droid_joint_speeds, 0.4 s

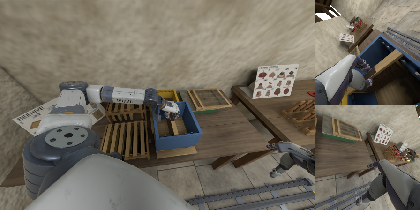R joints 27 43 -20 131 36 -101 41, 481 -240 304, 0 0 -100, 100 0 0, 96, tips 15 -12 123, 24 106 124, 7 107 125, -10 40 66, -22 39 60. L joints 57 68 -76 121 56 -41 10, 495 209 220, 16 2 -99, -67 74 -10, 19, tips 14 -30 124, 23 -63 126, 6 -64 125, -10 -42 56, -22 -42 50. Torso joints 790. Base. Head 36 46. Camera 116 47 743, 57 40 -72, 58 -81 0

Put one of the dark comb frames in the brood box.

[0.00, 0.00, 0.00, -0.01, 0.00, 0.00, 0.00, 0.00, 0.000, 0.000, 0.000, 0.000, 0.000, 0.000, 0.000, 0.000, 0.000, 0.000, 0.000, 0.000, 0.000, 0.000, 0.000, -0.07, -0.04, -0.02, -0.06, -0.09, 0.07, 0.01, 0.96, 0.000, 0.000, 0.000, 0.000, 0.000, 0.000, 0.000, 0.000, 0.000, 0.000, 0.000, 0.000, 0.000, 0.000, 0.000, 0.000, 0.000, 0.000, 0.000, 0.00, 0.00]
